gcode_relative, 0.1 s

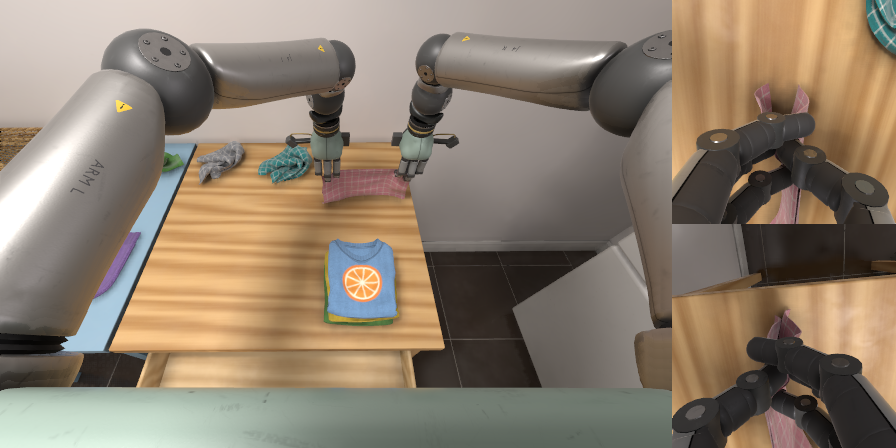R 676 -191 916, 9 0 -100, -100 1 -9, 0, tips 0 -7 144, 23 -14 139, 0 10 148, -23 -5 144. L 676 22 917, 8 0 -100, 100 1 8, 0, tips 0 4 144, 23 10 139, 0 -12 147, -23 3 144. Base. Head 0 54. Camera 130 -1 1444, 58 0 -82, 0 -100 0

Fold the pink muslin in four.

T1 G91 G1 X-4.6 Y0.4 Z-3.4 A-0.2 B-0.2 C0.1 S0.3
T2 G91 G1 X-4.5 Y0.0 Z-3.5 A0.0 B-0.2 C-0.1 S0.0
